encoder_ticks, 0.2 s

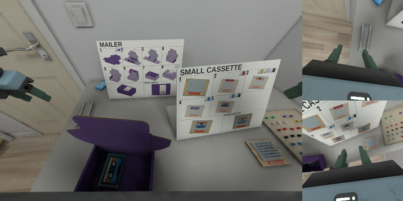R joints 155 73 -79 128 -68 108 -121, 371 -328 301, 25 0 -97, 0 -100 0, 38. L joints 132 80 -83 116 89 -91 36, 474 420 178, 28 1 -96, 1 -100 0, 62. Torso joints 331. Base. Camera 216 -1 450, 67 0 -74, 0 -100 0
3811,2875,1145,3504,1276,3281,675,38,3545,2959,1102,3367,3060,1012,2458,62,331,0,0,2048

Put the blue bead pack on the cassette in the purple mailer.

3812,2876,1146,3506,1278,3281,676,38,3545,2961,1102,3368,3060,1012,2458,62,331,39,-31,2062
